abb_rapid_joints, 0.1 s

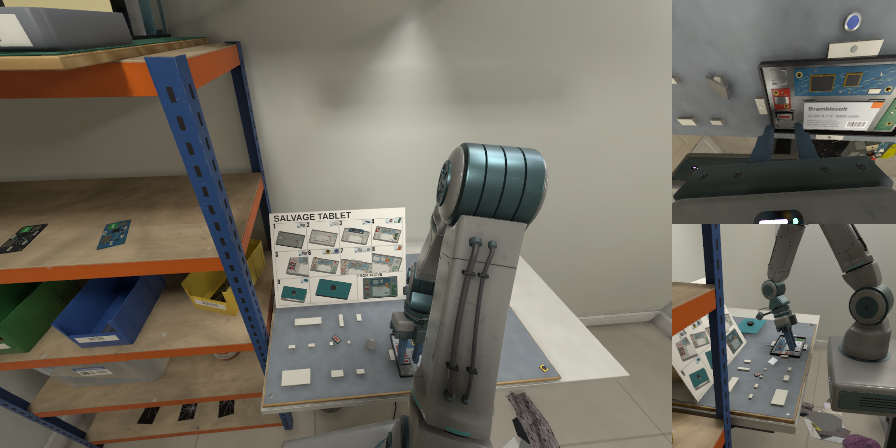R joints 24 27 1 135 0 41 -19, 301 -98 51, -36 16 -92, -9 -99 -14, 29. Torso joints 506. Base. Camera 9 137 731, 79 -12 -61, -16 -99 0
MoveAbsJ [23.6,27.1,1.0,135.2,0.3,41.1,-19.3], vmax, fine, tool0;
g_MoveTo 29.0;
Set_torso [506.2];
Set_base [0.0,0.0,0.0];

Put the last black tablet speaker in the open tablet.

MoveAbsJ [21.9,25.9,1.4,135.0,2.1,42.1,-16.1], vmax, fine, tool0;
g_MoveTo 41.0;
Set_base [0.1,0.0,0.0];
